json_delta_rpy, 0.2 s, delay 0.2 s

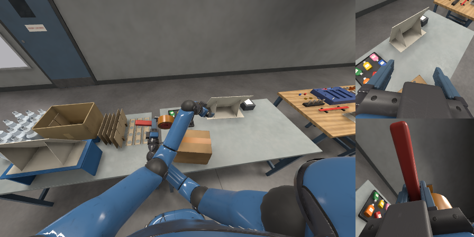R 642 62 371, 98 -7 21, -22 -24 95, 26. L 633 -282 435, 45 -66 -60, -85 -52 -8, 94. Base. Head -9 47. Camera 109 -12 959, 67 -11 -73, -16 -99 0

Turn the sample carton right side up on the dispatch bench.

{"right": {"grip": 0.00}, "base": {"forward": 2.4, "left": -55.6, "turn_left": 3.0}}
